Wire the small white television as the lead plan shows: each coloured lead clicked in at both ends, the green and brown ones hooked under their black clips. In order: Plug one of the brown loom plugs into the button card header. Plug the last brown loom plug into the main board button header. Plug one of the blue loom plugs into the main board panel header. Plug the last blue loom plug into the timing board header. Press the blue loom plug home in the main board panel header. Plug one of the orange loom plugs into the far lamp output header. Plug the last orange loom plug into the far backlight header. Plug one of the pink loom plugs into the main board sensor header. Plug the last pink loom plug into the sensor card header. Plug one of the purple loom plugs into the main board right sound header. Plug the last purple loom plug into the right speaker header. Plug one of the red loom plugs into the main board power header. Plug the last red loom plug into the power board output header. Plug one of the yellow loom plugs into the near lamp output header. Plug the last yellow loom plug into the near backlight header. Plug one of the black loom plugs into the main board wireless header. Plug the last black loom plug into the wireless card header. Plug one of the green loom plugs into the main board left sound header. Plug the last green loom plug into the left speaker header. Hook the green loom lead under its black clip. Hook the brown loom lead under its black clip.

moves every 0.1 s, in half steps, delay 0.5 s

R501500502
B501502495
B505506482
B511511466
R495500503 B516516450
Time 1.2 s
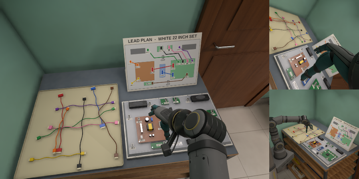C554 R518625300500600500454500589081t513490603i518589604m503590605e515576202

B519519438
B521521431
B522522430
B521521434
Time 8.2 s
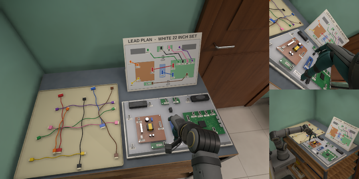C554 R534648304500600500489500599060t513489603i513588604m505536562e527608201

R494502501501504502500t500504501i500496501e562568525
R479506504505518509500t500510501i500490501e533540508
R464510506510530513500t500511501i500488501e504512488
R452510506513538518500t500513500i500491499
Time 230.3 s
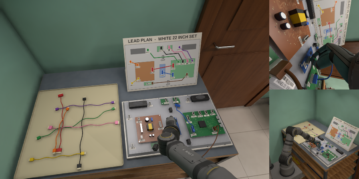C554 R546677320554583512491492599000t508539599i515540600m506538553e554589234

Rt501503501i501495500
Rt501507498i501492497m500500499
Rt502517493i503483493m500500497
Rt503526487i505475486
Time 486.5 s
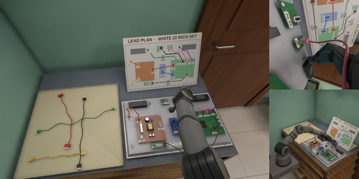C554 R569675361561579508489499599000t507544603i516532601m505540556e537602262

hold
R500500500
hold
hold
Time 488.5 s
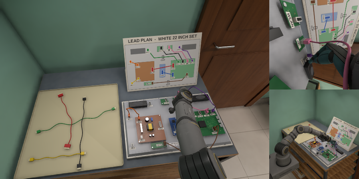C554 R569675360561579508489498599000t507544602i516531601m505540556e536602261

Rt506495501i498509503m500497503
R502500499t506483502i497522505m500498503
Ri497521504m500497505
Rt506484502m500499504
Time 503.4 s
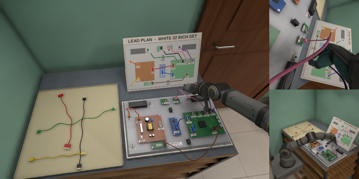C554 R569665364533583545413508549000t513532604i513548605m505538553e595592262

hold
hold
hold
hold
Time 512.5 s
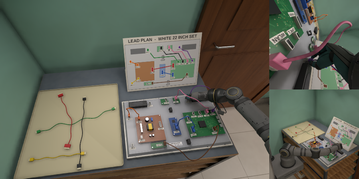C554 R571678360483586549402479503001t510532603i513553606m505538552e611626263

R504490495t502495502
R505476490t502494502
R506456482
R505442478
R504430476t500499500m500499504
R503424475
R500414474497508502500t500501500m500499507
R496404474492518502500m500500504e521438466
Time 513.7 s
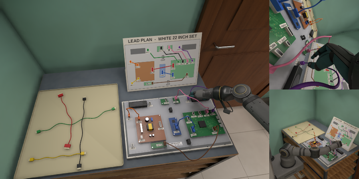C554 R572665356483585549402479503006t512526604i513553606m505537556e617615257

R485454479481542507500m500500502
R484464477481542507500
R484470477483542506500
R485472479483544506500
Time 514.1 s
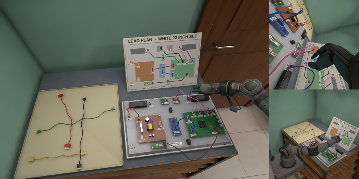C554 R571648351489588546404478519006t512527604i513553606m505537560e618602251

R485472479483544506500
R485470479484544508500
R485470479483542506500t500499501
R486472481483540506500
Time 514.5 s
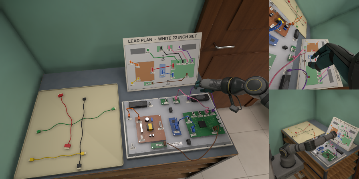C554 R569641348495592540411477540005t512527604i513553606m506537562e616592246

R489480486489528505500
hold
R499496498498506501500
hold
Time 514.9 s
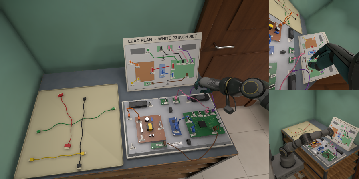C554 R566636344500595531425479563005t512527604i513553606m506537562e608579241

hold
hold
hold
hold
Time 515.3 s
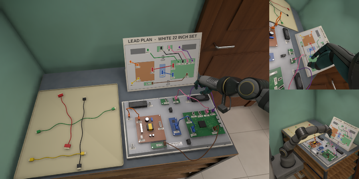C554 R564632341502597524439482577006t512526605i513553606m506537562e599571238

hold
hold
R500500500
R498502501
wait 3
R500466500
R500430500
R500402500
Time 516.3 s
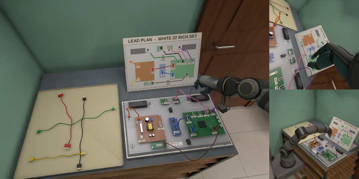C554 R564632341502597524439482578006t512526605i513553606m506537562e599571238

R500400500
R502428499
R500460500
hold
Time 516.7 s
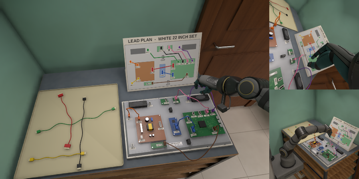C554 R564628341502597524440482578006t512526605i513553606m506537562e598570237

hold
hold
hold
B501505500
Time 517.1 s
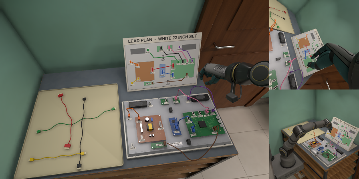C554 R564615341502597524440482578006t512526605i513553606m506537562e595567235

B503515500
B505526500
B507536500
B509546500
B511554500
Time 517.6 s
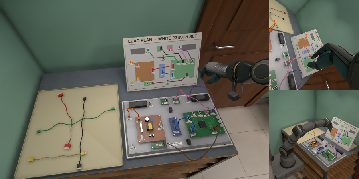C554 R564615341502597524440482578006t512526605i513553606m506537562e595567235

B512560500
B513565500
B514568500
B514569500
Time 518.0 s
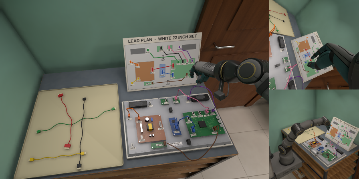C554 R552615342502597524439482578006t512526605i513553606m506537562e586567235

B514568500
B513566500
B513562500
B511556500
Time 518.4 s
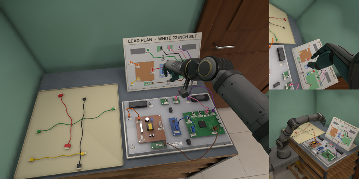C554 R526615344502597524439482578006t512526605i513553606m506537562e561567237

B510548500
B508538500
B506528500
R506500501498500501500 B503518500
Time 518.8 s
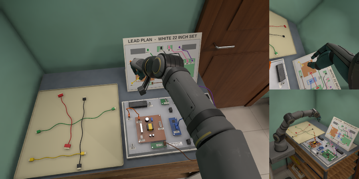C554 R498615347502597524439483578006t512526605i513553606m506537562e533567240

hold
hold
hold
hold
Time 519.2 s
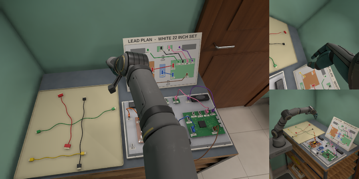C554 R478615348502597524439483578006t512526605i513553606m506537562e512567242

hold
hold
hold
hold
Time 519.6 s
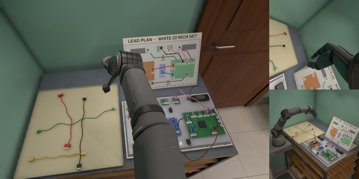C554 R476615349502597523440483578006t512526605i513553606m506537562e507568242

R500510500e500510500
R500524500e500524500
R500544500e500542500
R501558502e501552502
R501564502e501556502
R501564502e501556502
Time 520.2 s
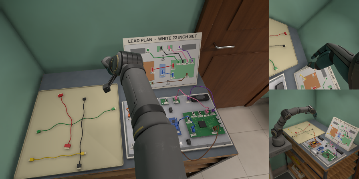C554 R476615349502597523439483578006t512526605i513553606m506537562e507568242

R500558500e500554500
R500554500e500554500
R500552500e500554500
R500552500e500554500
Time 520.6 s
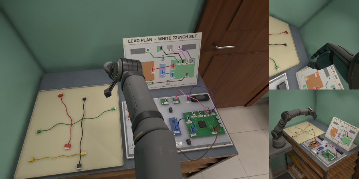C554 R476624349502597523440483578006t512526605i513553606m506537562e507575243

R501548502e500554500
R501538502e497550499
Re497534499
R500508500
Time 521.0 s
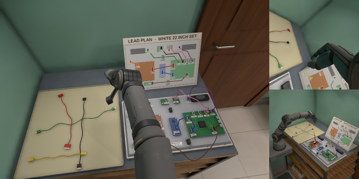C554 R476632349502597523439483578006t512526605i513553606m506537562e507582243

hold
hold
hold
hold
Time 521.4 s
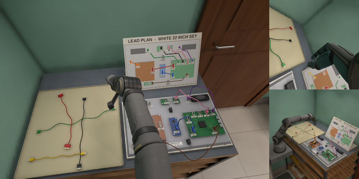C554 R476640349502597523439483578006t512526605i513553606m506537562e507593243

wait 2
R472514508507488496500t500496500i500504500
R441528515515476491500t500491500i500510500
R417540521520466487500t500490500i500510500
R408542522523462488500
R406542523525460487500
R406542523525460487500
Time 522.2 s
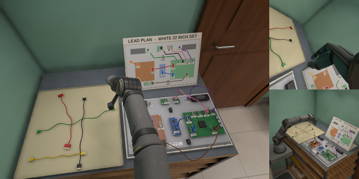C554 R476640349502597523439483578006t512526605i513553606m506537562e507593242

R406542523525462487500
R408542522525462487500
R409542523525462487500
R408542522523462488500
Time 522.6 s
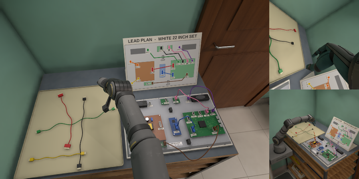C554 R463646352503594534425480563021t512516605i513563606m506537562e508597249

R406544523523462488500
R402546525525462487500
R396548526525462487500
R393548528525462487500
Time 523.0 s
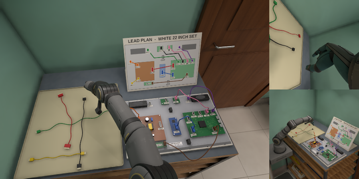C554 R447653357502588547412479542022t512515605i513563606m506537562e506603259

R390550528525462487500
R388550529525460487500
R388550529525460487500
R391552529525462487500
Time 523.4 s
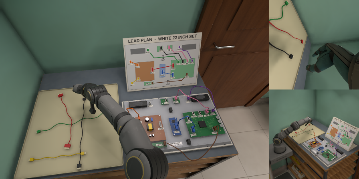C554 R431660361496581558403482519022t512515605i513563606m506537562e502612270

R396552526523464488500
R407552524521466489500
R433554518516476492500
R461552510
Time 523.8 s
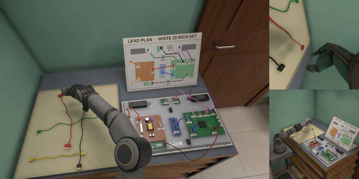C554 R415667366489574566401488498022t512515605i513563606m506537562e495621278

R484538505
hold
R500504500500500500500
hold
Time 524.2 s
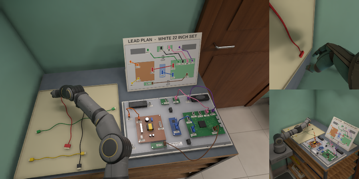C554 R397676371480566572403497475022t512515605i513563606m506537562e480637284

R502498499
hold
hold
hold
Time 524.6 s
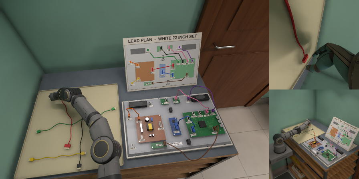C554 R392683372477564574405500470022t512515605i513563606m506537562e473644284

R503496501
hold
hold
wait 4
R504508495503488501500
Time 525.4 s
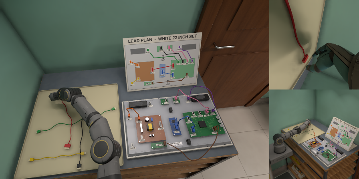C554 R392682372477564573405500470022t512515605i513563606m506537562e473644284

R507518493504476502500
R507522493504474502500
R507520496
R502516496
R502512499500496500500
R500508500
hold
